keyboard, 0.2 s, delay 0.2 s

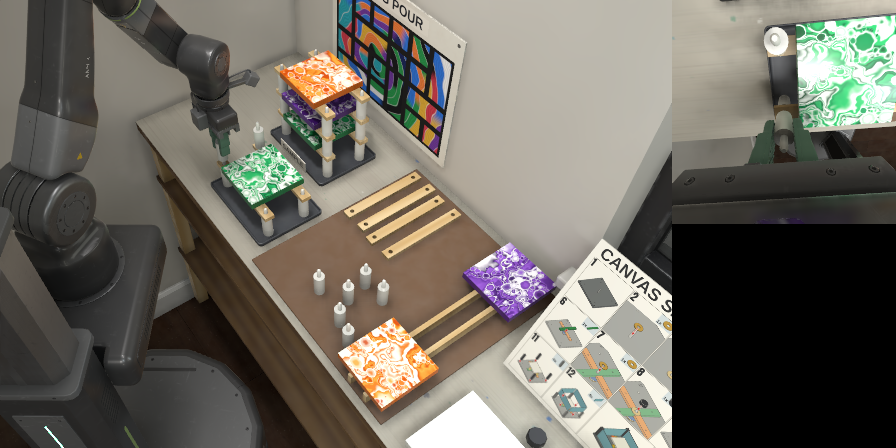R -239 994 1011, 0 100 0, 59 0 -81, 20. Base. Camera 1919, 0 78 63, 100 0 0

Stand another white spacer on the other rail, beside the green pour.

> f3 x20
